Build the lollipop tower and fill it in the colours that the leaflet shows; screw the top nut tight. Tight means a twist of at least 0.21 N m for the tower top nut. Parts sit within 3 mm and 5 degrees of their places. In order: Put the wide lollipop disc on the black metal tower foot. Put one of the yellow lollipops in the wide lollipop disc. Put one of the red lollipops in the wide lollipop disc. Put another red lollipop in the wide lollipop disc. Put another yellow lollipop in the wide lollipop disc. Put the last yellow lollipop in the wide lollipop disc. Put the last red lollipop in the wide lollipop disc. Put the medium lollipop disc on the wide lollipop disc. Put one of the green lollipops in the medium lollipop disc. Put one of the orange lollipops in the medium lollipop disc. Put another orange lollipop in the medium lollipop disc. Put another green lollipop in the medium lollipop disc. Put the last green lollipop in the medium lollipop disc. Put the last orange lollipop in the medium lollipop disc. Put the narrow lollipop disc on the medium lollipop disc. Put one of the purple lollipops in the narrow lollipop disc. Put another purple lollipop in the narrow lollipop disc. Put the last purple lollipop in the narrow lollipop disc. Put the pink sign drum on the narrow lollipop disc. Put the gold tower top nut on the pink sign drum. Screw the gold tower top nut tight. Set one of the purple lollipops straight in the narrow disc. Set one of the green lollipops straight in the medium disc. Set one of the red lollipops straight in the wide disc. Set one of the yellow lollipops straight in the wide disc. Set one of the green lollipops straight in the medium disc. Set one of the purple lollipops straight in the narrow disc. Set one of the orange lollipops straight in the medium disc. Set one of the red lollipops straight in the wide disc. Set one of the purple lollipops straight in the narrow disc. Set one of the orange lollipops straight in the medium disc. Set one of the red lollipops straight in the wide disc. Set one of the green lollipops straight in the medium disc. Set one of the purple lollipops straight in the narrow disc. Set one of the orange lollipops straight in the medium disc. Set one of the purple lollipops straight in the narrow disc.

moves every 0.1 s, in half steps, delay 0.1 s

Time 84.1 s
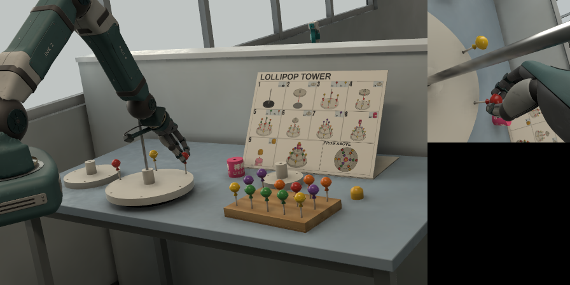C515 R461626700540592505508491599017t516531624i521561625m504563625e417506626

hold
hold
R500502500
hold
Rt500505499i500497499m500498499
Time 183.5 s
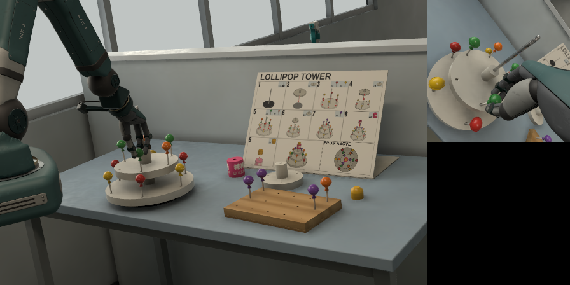C515 R435610669502600496544503590017t516530625i521562625m504563625e401483601

hold
hold
Rt501504499i500497499m500498499
Rt500501500i500499500m500499500
Rt500498500i500502500m500502500
Rt500496500i500504500m500505500
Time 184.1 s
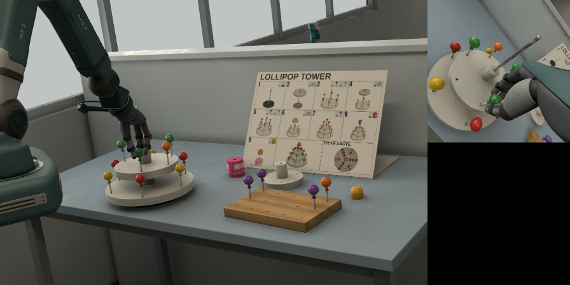C515 R434610669502600496544503590019t516529625i522563626m504563625e401483602

Rt500492500i500509500m500509500
Rm500507500
Rt499496500m500504500
hold
Rt499501499
hold
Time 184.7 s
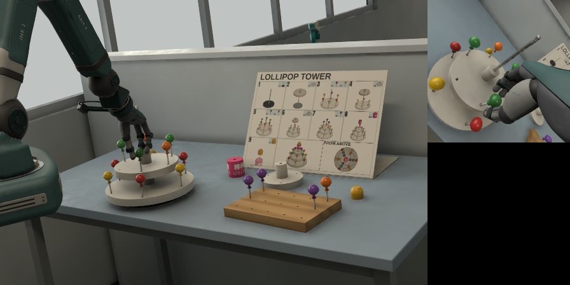C515 R435611669502600496544503590034t515522625i522572626m504571625e402483602

R500492500
R500474500i499499500
R505462497500502500500
R515460492500504500500
R534470485500510500500
R561484476500518500500
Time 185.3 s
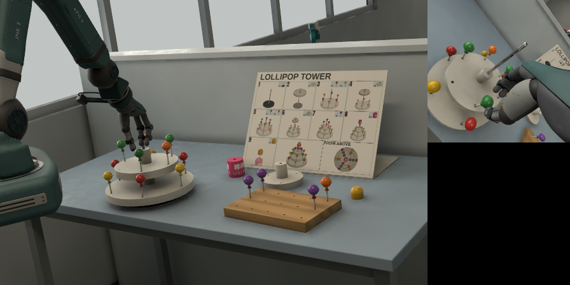C515 R436604668502600496545503589033t515523624i521571626m504571625e399480596

R585496465500524500500
R605500458500528500500
R613502452500530500500
R618500449501530498500
R619502447501530498500
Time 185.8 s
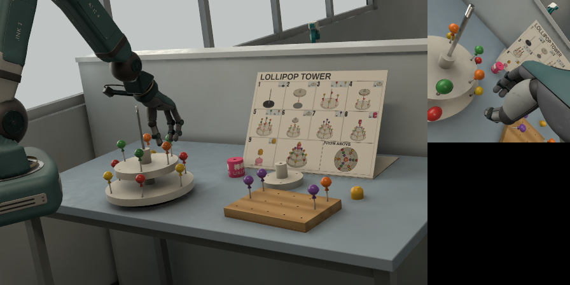C515 R458602659500600496563503577033t515523624i521571626m504571625e405481594

R622506447501528498500
R622510447501526498500
R621514445501526498500
R619518444501524498500
R619522447501522498500
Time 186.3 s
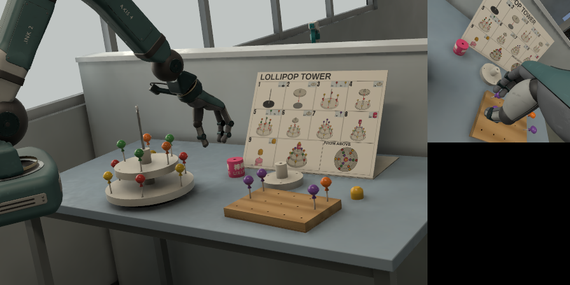C515 R489604646499600498581502559033t515523624i521571626m504571625e419486593

R617526447501522498500
R617530447501520498500
R615532449501518498500
R614536447501518498500
R612536449503518497500
